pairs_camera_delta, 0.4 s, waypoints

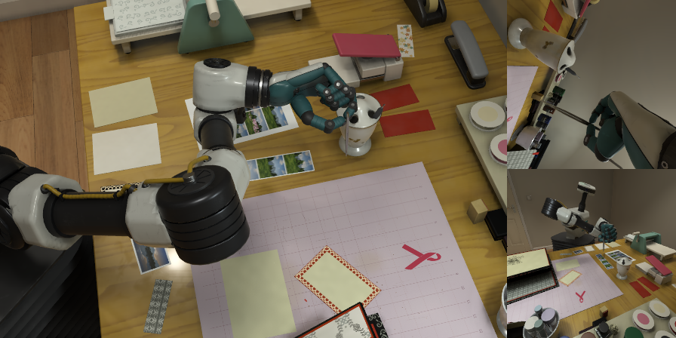R 154 -76 1057, 72 64 -27, 69 -67 27, 0, tips 17 36 106, 19 53 107, 6 44 67, -10 42 59, -22 40 54. Camera 1055, -6 -55 -83

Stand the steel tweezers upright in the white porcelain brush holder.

position x=+15 y=-61 z=+11 rotation rx=-0.7 ry=-0.2 rz=-1.1 grip=+1 thumb thumb_x=+0 thumb_y=+2 thumb_z=-1 index index_x=+0 index_y=-3 index_z=-1 middle middle_x=+0 middle_y=+0 middle_z=+0 ring ring_x=+0 ring_y=-1 ring_z=+1 little little_x=+1 little_y=+0 little_z=+0
